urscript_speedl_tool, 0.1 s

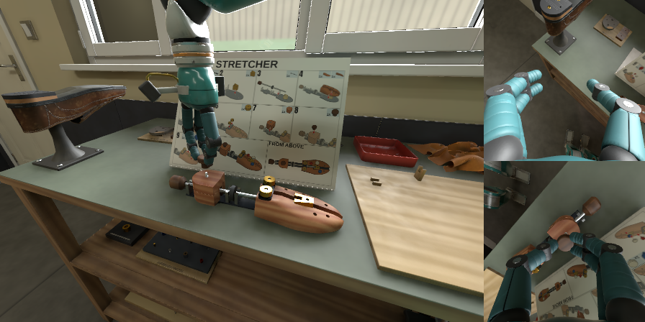R -70 151 319, 1 100 -1, -54 1 84, 17, tips 0 -18 146, 12 16 146, -12 16 146. L -395 -6 263, -23 79 58, 93 0 37, 69, tips 0 44 145, 12 -43 147, -12 -43 147. Base. Head -7 28. Camera 253, 0 46 89, 100 0 0

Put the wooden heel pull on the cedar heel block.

speedl(in_tool([-0.013, 0.004, 0.051, 0.00, 0.00, 0.00]), a=5) # right
rq_move(250) # right
set_thumb([0.000, 0.000, 0.000]) # right
set_index([0.000, 0.000, 0.000]) # right
set_middle([0.000, 0.000, 0.000]) # right
speedl(in_tool([0.000, 0.000, 0.000, 0.00, 0.00, 0.00]), a=5) # left
rq_move(114) # left
set_thumb([0.000, 0.000, 0.000]) # left
set_index([0.000, 0.000, 0.000]) # left
set_middle([0.000, 0.000, 0.000]) # left
set_base([0.000, 0.000, 0.00])
set_head([0.00, 0.00])
